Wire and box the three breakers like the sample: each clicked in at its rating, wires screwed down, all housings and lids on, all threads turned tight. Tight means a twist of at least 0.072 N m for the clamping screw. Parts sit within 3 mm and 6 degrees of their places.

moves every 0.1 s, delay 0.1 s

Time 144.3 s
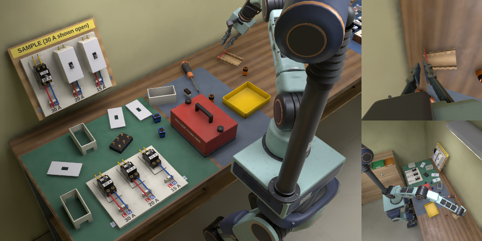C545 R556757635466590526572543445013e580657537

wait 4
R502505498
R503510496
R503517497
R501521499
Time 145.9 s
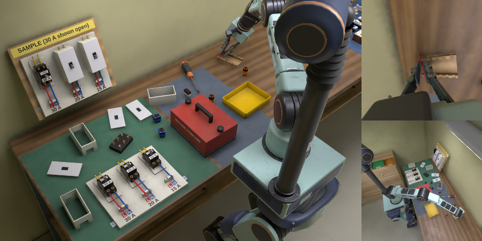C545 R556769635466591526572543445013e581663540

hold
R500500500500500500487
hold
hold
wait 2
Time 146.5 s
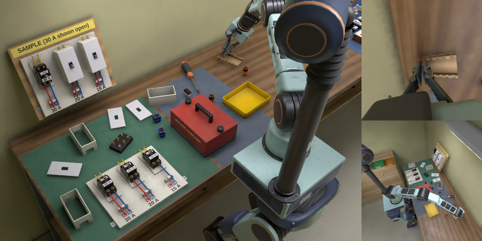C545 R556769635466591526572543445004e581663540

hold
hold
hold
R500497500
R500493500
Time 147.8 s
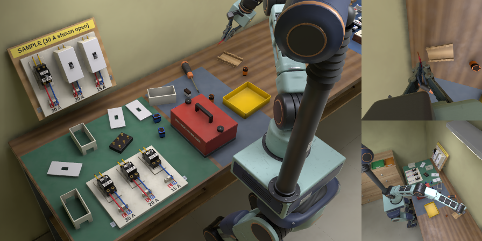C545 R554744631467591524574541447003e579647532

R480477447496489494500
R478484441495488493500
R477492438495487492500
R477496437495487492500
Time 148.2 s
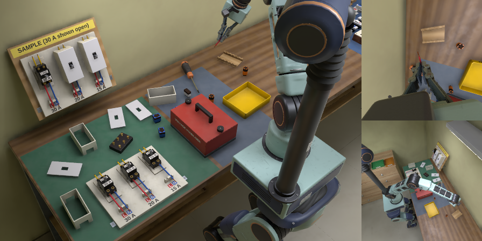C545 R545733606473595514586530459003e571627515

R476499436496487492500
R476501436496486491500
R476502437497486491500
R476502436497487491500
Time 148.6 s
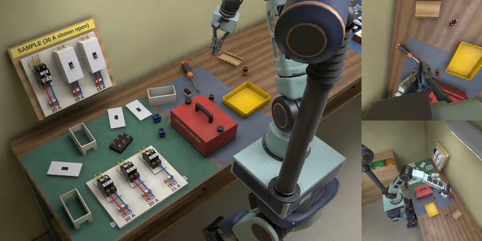C545 R535732579483598505596517476003e565617500

R476501437497487491500
R476501438498487491500
R476501438498487491500
R475500439499487492500
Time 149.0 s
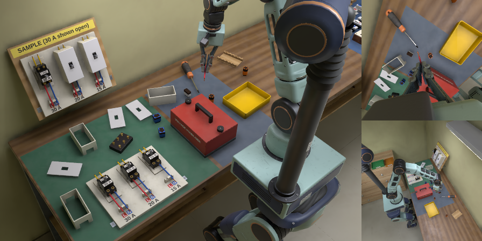C545 R524733551496600501600504495003e561611486

R474500440499487492500
R472500439500487491500
R471500440500487491500
R472499441501488492500
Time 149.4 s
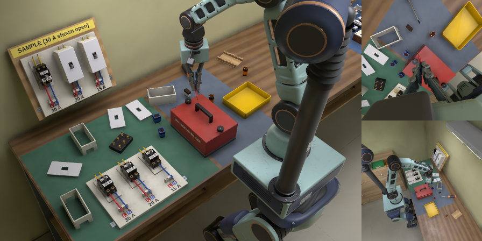C545 R514733528507600502599493512003e559609478

R472499440501488492500
R471499440502487492500
R471500441502487493500
R472500440502488493500
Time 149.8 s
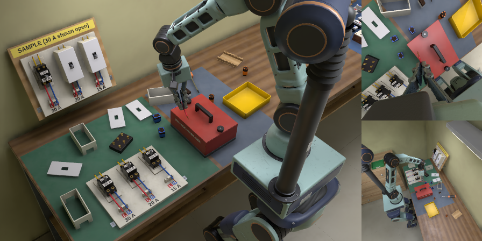C545 R501732499520598508592478532003e550610468

R475504440502488493500
R478508440503488493500
R484514442503488493500
R489520445503489494500
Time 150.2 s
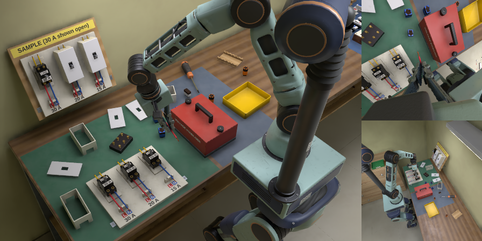C545 R491735472529594517582467547003e538615460

R493526454503491495500
R495529465502493496500
R498533479501495498500
R499535490
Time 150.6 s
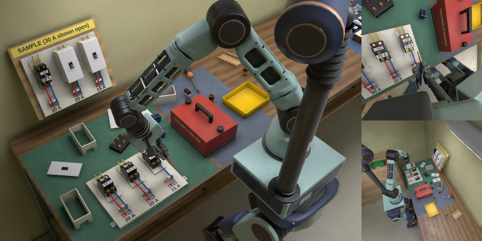C545 R488746454533591525572458555003e526624452

R500532497
R500527500e486513502
R500519500e490510503
R500512500
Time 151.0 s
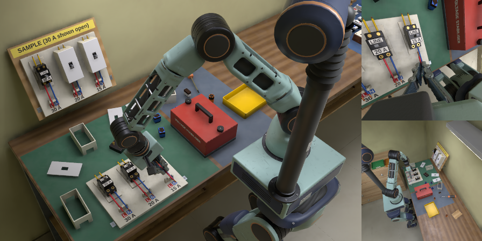C545 R488758453533591526572458556003e520629451

R500505500
hold
hold
hold
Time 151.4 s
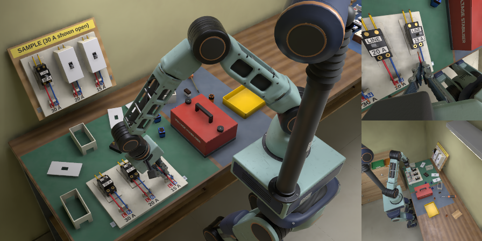C545 R488762453533591526572458556003e519631452

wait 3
R499503501
R498507502
R498510503
R498510503
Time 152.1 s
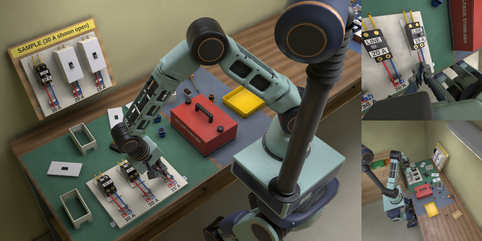C545 R487764453533591526572458556003e517633452

R498507503
R497504504
R497501504
R498500502
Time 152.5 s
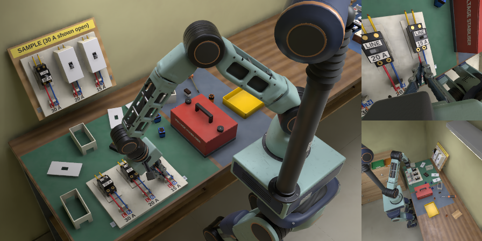C545 R486766455533591526572458556003e516634452

R499500501
hold
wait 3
R499500501
R498500502
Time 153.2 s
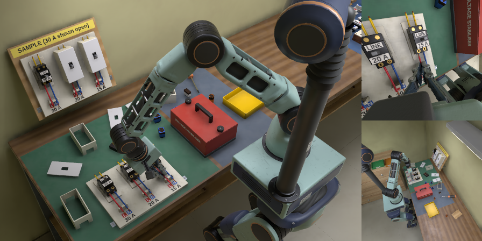C545 R486766455533591526572458556003e516634453

R497500504
R497500504
R497500504
R498500503
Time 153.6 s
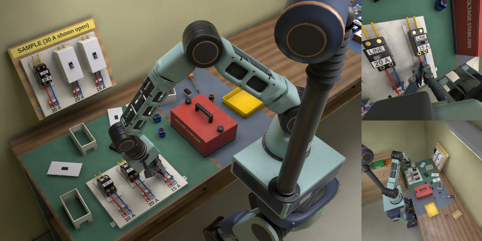C545 R484766457533591526572458556003e515635453

hold
hold
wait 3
R499500501500500500510
R499500501500500500507
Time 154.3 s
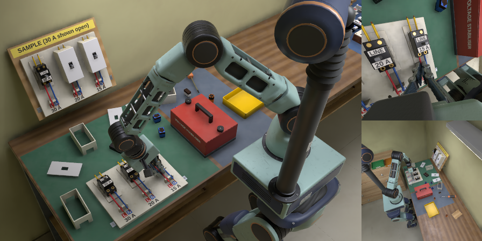C545 R484766457533591526572458556004e515635454

hold
hold
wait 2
R499498499
R498494498
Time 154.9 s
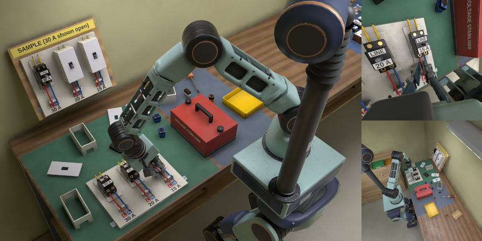C545 R484766457533591526572458556013e515635454

R497486497
R496477497
R494468499500498500500
R491463503499495501500
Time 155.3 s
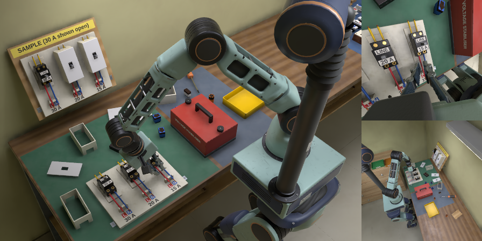C545 R482759456532591526572459556013e519630454

R484465511497489503500
R477471520496483504500
R468480528493477505500
R461488534491471506500
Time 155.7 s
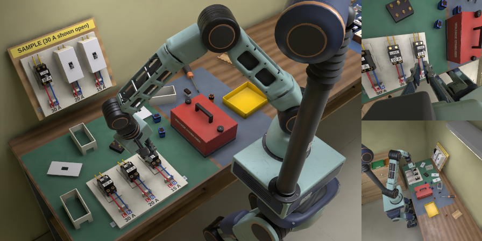C545 R474744462522594527561465571013e526624459

R459496537490469506500
R458500537489468505500
R458505537488467503500
R459509536488468502500
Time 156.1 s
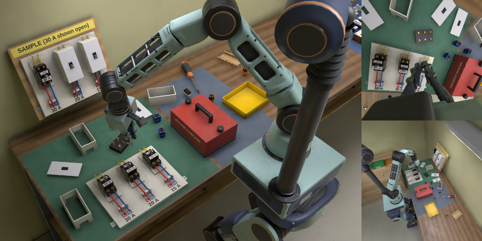C545 R459743476506598519529480594013e527625469

R463512532489471501500
R469513527490476500500
R478510519493483500500
R486507512496489501500
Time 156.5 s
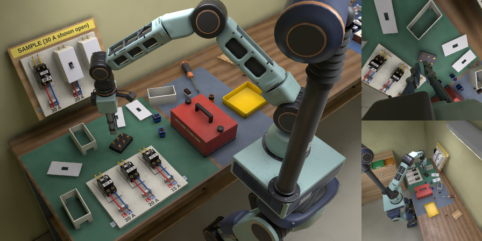C545 R443747490501600503487497599013e521637486

R493503505499494501500
hold
hold
hold
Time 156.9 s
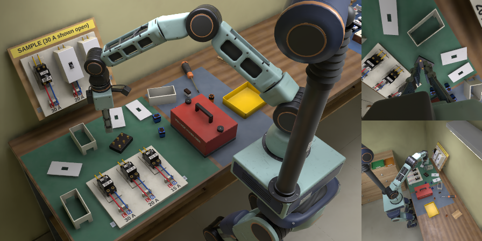C545 R439749493500600500477500597013e519642490

hold
hold
hold
R500500499500497500500
R500500498500493500500
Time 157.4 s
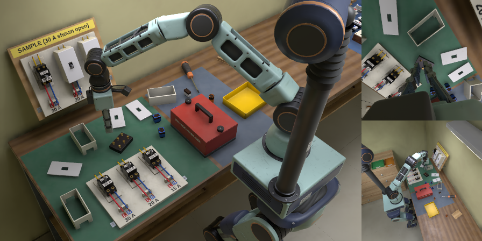C545 R439749493500600500477500597013e519642490

R501502497500489500500
R501504496499486500500
R500509496500485500500
R500514497500487500500
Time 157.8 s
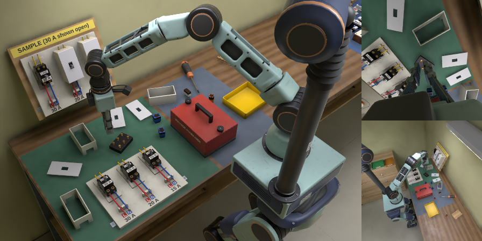C545 R439749492500600500463500593013e519642490

R500516497500491500500
R500516499500496500500e497509506
R500513500
R500508500
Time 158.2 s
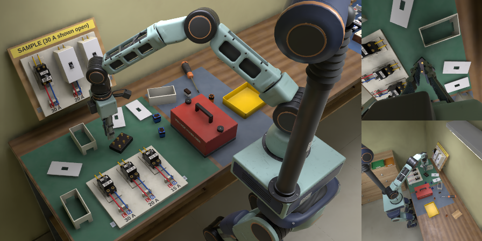C545 R439757491500600500450500587013e517647492

R500504499
hold
hold
hold
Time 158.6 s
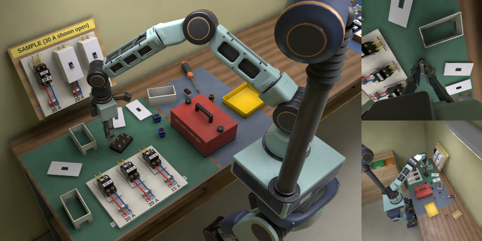C545 R439758491500600500450500587013e517647492

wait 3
R501505500
R501511500
R500516500
R499515501
R500512501
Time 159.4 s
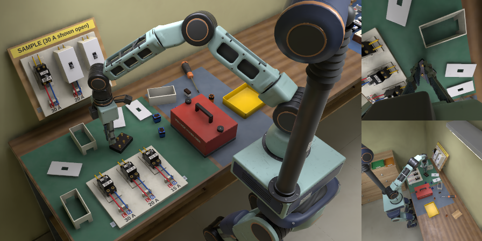C545 R439762491500600500450500587013e516649493

R500507500
R500503500
hold
hold
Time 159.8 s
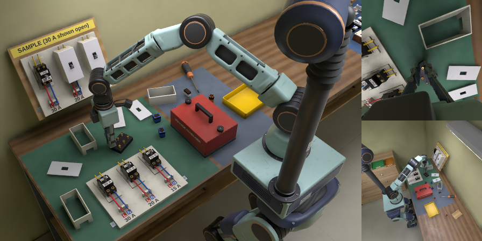C545 R439766491500600500450500587013e515651493

hold
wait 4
R500501500500500500487
hold
hold
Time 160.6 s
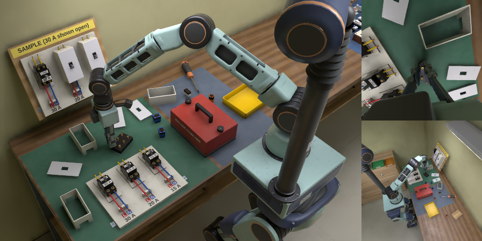C545 R439766491500600500450500587008e515651493

hold
hold
hold
hold
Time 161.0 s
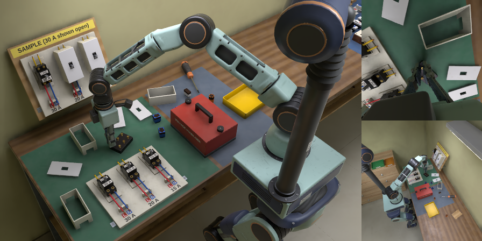C545 R439766491500600500450500587007e515651493

hold
R500497500
R500493500
R500486500
R500479499500499500500
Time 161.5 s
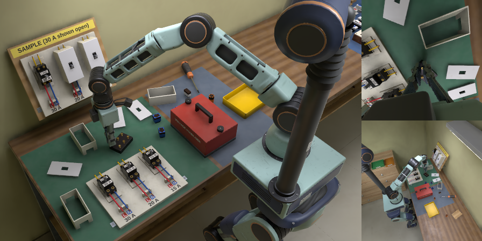C545 R439763491500600500450500587007e515649493

R500471496500496500500
R501466491500492500500
R502466482500485499500
R502469475500478499500
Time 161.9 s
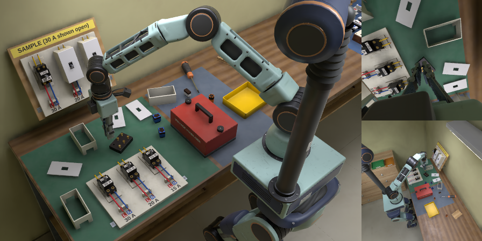C545 R440749487500600500439500580007e519642491

R503475468500471500500
R504481463500467500500
R504487461500465500500
R504491460499465499500
